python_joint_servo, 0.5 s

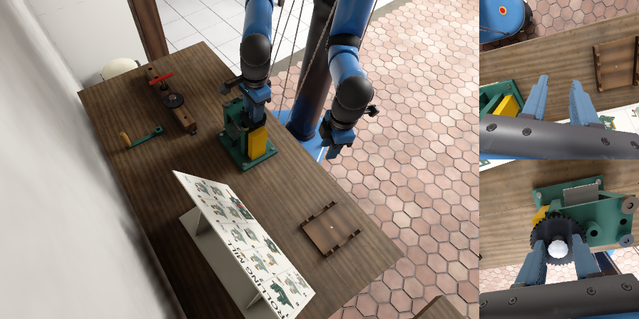R joints -52 42 55 0 -97 -127, 444 249 211, 0 0 -100, -1 -100 0, 38. L joints 45 3 112 0 -114 -70, 334 470 191, 0 0 -100, 42 91 0, 33. Torso joints 833. Base. Camera 796 718 880, -28 -45 -85, -83 55 -1
right.servo_j([-0.905, 0.731, 0.964, 0.003, -1.694, -2.224])
right.gripper.move(0.038)
left.servo_j([0.788, 0.048, 1.949, 0.003, -1.995, -1.224])
left.gripper.move(0.033)
torso.move(0.833)
base.move(0.000, 0.000, 0.000)

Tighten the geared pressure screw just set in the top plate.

right.servo_j([-0.905, 0.727, 0.970, 0.004, -1.694, -2.621])
right.gripper.move(0.000)
left.gripper.move(0.032)
